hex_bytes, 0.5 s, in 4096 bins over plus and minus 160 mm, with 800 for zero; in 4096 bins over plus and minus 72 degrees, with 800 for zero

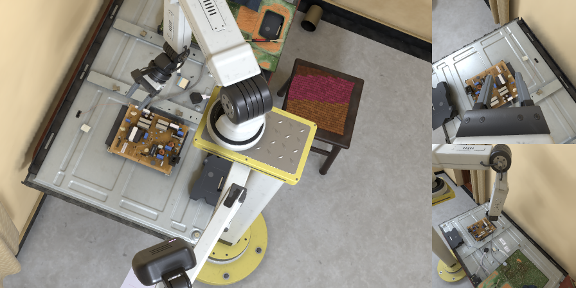R 16 1729 772, -53 67 -51, -71 -3 70, 38. Camera 1963, 13 93 35, 99 -14 0

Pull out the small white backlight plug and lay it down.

4808BC8DE4278C3BFD70F
